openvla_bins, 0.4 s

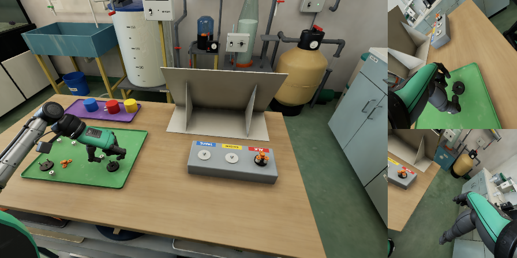R 417 92 301, 1 75 66, 29 -63 72, 96, tips 15 -12 123, 21 106 124, 4 106 125, -13 107 122, -28 104 102. L -282 108 628, 0 75 66, -99 9 -9, 31, tips 15 -15 108, 16 -78 108, 7 -44 74, -10 -40 66, -21 -39 60. Base. Head 17 39. Camera 532, -1 -75 -66

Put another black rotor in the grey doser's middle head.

128 128 128 128 128 128 255 128 128 128 128 128 128 128 128 128 128 128 128 128 128 128 129 137 137 128 126 126 84 128 128 128 128 128 128 128 128 128 128 128 128 128 128 128 128 128 128 128 128
